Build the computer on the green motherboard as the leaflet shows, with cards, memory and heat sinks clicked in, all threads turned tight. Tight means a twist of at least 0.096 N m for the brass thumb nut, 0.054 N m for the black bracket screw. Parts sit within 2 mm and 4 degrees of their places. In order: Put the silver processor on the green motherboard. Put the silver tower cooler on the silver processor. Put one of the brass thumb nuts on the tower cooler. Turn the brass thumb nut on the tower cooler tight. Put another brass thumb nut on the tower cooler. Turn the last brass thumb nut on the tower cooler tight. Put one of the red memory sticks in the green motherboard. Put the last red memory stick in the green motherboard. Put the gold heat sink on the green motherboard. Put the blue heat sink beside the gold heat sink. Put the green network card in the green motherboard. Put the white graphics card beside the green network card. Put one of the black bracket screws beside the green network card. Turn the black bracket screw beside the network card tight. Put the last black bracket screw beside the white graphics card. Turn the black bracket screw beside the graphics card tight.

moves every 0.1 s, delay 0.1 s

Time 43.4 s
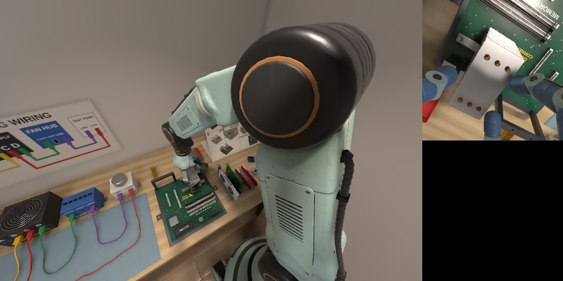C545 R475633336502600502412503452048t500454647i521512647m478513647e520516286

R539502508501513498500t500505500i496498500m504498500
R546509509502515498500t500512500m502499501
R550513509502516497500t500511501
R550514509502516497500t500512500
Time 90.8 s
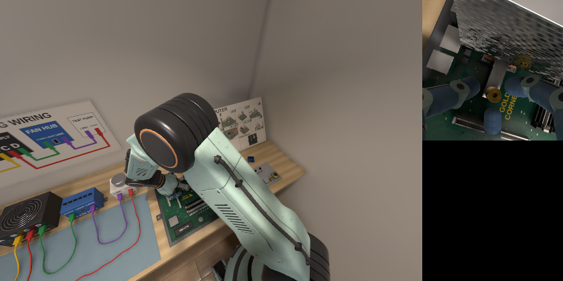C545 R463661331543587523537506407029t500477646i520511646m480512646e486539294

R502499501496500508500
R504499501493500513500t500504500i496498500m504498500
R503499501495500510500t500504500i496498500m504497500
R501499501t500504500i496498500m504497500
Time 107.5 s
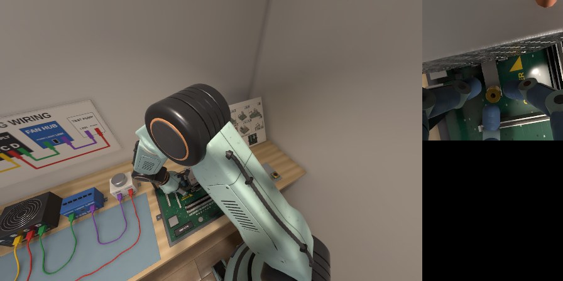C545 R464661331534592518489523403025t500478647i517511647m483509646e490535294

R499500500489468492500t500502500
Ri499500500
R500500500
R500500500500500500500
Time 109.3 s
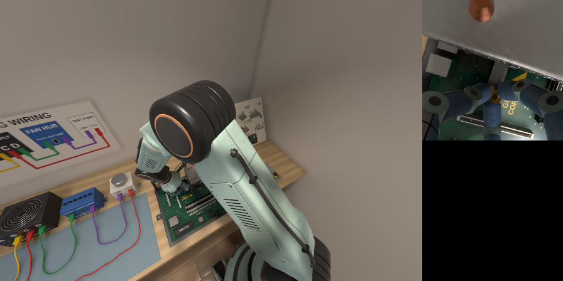C545 R464661331530594516526508404007t500490646i512507647m491505645e492534295

R500500499504514502500t500523485i469483476m524486481
R500500499504514502500t500526482i466483472m526484478
R501499499504513502500i464483470m526483477
R501499499505514502500t500526482
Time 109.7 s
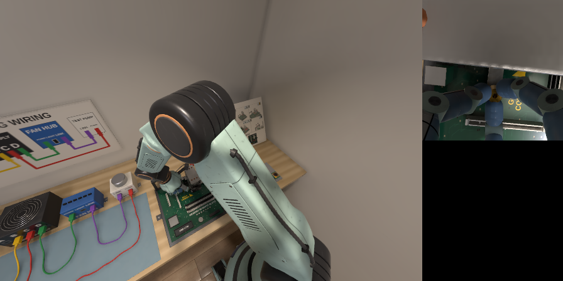C545 R464661331530594516508514401006t500490646i514505647m493506644e492534295

R501499499505514502500
R501499498504514502500i463485471m524481478
R501499498504514502500
R501499498505515502500t501526482i462487471m522480479
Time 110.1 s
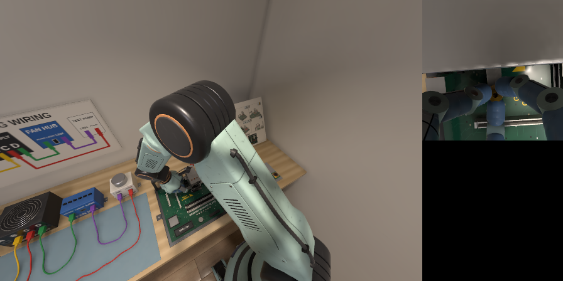C545 R464661331529594516488520403007t500490646i515503647m495507644e492534295

R501499498505514501500t501526482i461489470
R502499498504514501500
R502499498504515502500t501526482i459491470m519478480
R502499497504514502500t502526482
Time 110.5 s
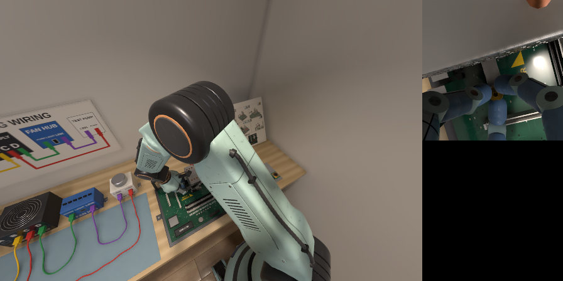C545 R463661332530594516468526409007t500491646i516501647m496508644e492534295

R502499497503509501500t502526482i458493469m518476480
Rt502526482m517475480
Rt502526482i458494469m517474480
Rt502526482i457495469m517473480
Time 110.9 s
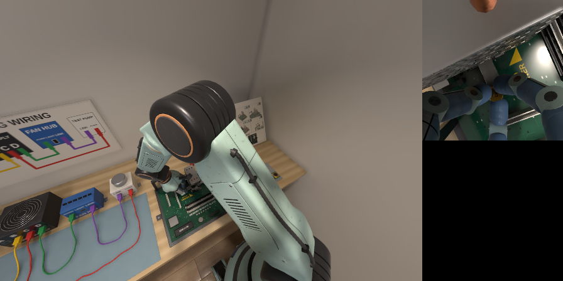C545 R464661332529594516456528415008t500490646i516500646m496509644e492534295

Rt502526481m517473479
Rt503527482i458496469m517472479
Rt502521487i465494477m517479484
R499500498501500497500t501508496i488497495m506493496
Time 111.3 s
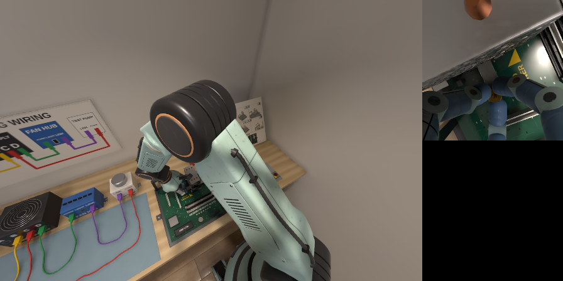C545 R464661332529594516456528415007t500490646i514500646m495509644e492534295

R499500497502500496500t500499500i501501500m500501500
Rt500497500i503502500m498502500
R500499498500497497500t500496499i504504500m496503500
R500499499493478494500t500494499i504507500m490502501
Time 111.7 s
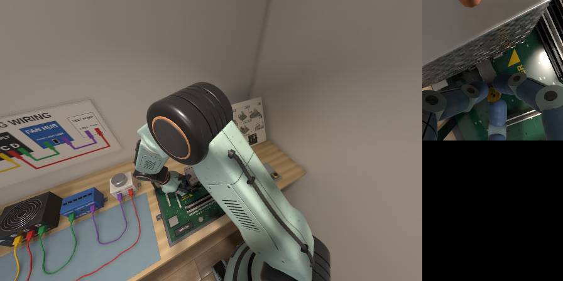C545 R464661331532593517457531415012t500486647i517500646m494510644e491535294

R499500500485457490500t500494499i501507500m491500502
R499500500482449487500t500496500i499506500
R499500500483451487500t500499500m497499501
R499500500489469492500
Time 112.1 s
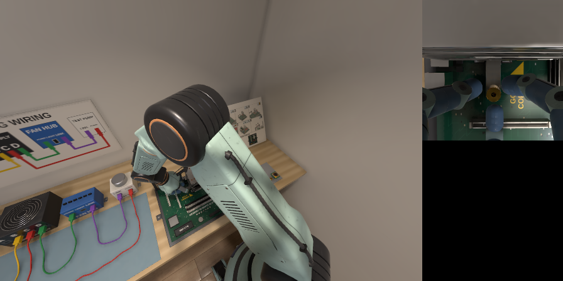C545 R464661331535592518510516402023t500479646i519508646m485511646e490536294

Ri499501500
Rm499500500
hold
R501500500500500501500t500504500i496498500m503498500
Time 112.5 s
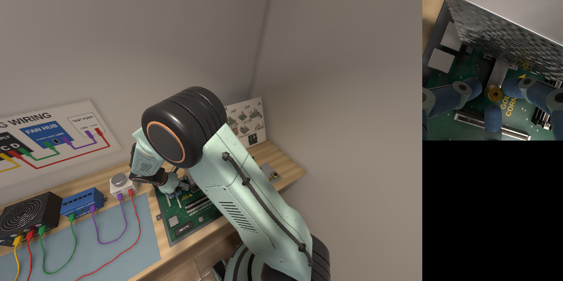C545 R463661331537591519537505407024t500479646i517510646m484510646e489536294

R501500500498500504500
R502500501497500507500t500504500i496498500
Rt500504500i496497500m503498500
R501500500499500502500t500504501i501500500m503498501
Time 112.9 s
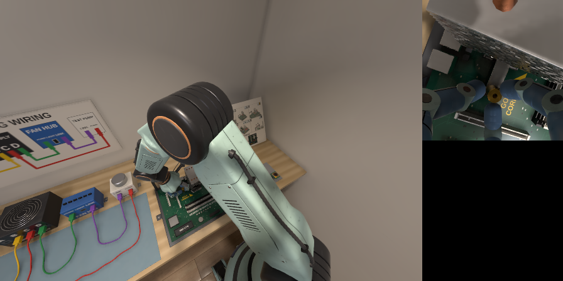C545 R464661331531594517537505407016t500484646i514508647m486508646e491535294

Rt500504501i501500500m503498501
Rt500504500m504498500
Rt500507495i488493494m509494494
R500500500500501500500t500513492i481489489m516490488
R500500500502506501500t500516490i478487486m520488485
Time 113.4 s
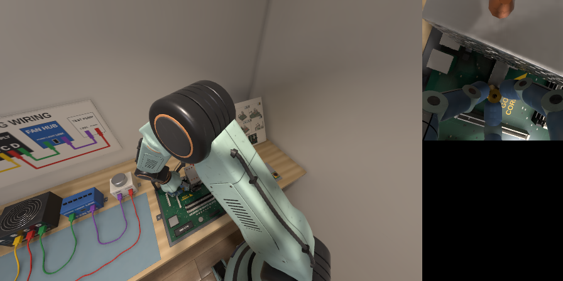C545 R464661331530594516537504407010t500488647i513508646m490506647e492534295

R500500500503511502500t500518489i476486484m522488484
R500499500504513502500
R500499500504514502500m520489485
R500499500505514502500i476487483
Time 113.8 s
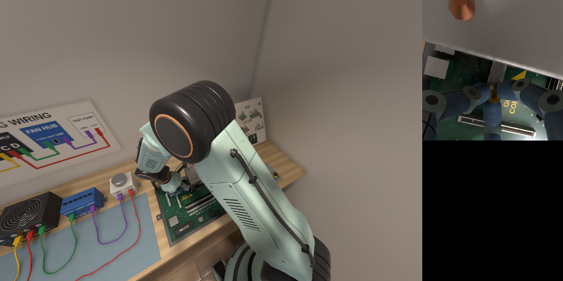C545 R464661331530594516524509403007t500489645i512506646m491505645e492534295

R500499500505514502500
R500499499504513502500
R500499499504514502500t500517490i473489482m517487487
R500499499505514502500t500520488i470488479m519485485
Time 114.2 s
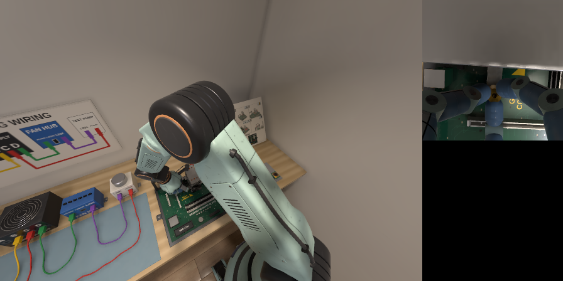C545 R464661331530594516503516401007t500489645i514504646m493506644e492534295

R501499499505514502500t500522486i466487475m521483482
R501499499504514502500t500524483i463487471m523482479
R501499499504514502500m522481479
R501499499505514502500t500524484
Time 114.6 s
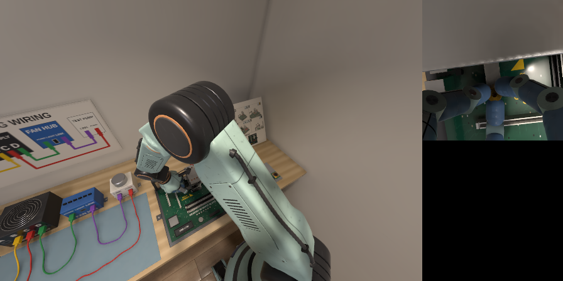C545 R464661331530594516483522404007t500489645i515502646m495506644e492534295

R501499498505514502500i461490471m520479480
R501498498504514502500
R502498498504514502500t501523484i460492470m519478480
R502499498503509501500
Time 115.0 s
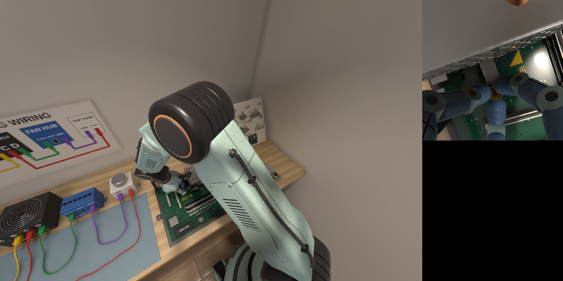C545 R463661331530594516463527411007t500490645i516501646m496507643e492534295

Rt501524484i459493470m518477480
hold
Rt501524484m517475480
Rt501524484i458494469
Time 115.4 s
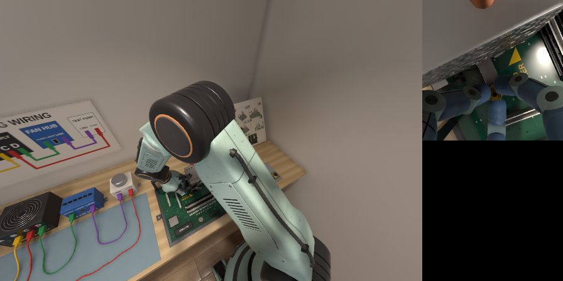C545 R464661332530594516456528415007t500489645i516501646m496507643e492534295

Rt502524484
Rt501519489i465493477m516481485
R501499497501501498500t500507497i488497495m505493496
R500499497502501496500t500499500i501500500m499500500
Rt500497499i503502500m497502500
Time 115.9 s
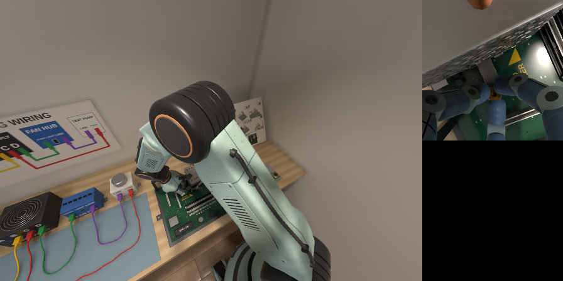C545 R463661331531594516456529415009t500487646i516501646m495507644e491535294

R500499498500496498500t500497499i504503500m496503500
R500499499493477495500t500498499i503503500
R500500500485458490500
R499500500482449487500i500501500m498501500
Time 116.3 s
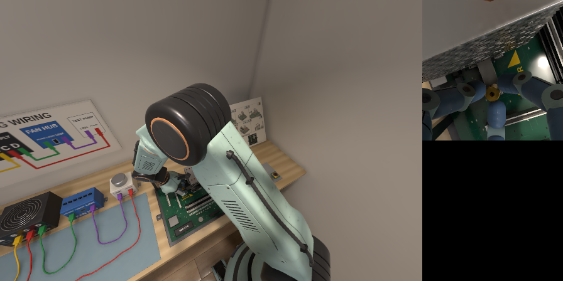C545 R463661331533593518471528409017t500484646i520503646m492510644e491535294

R499500500483450487500t500498500i499503500m495500501
R499500499489468492500t500498501i498505500m494500502
R500500500496489497500t500498501m494500502
hold
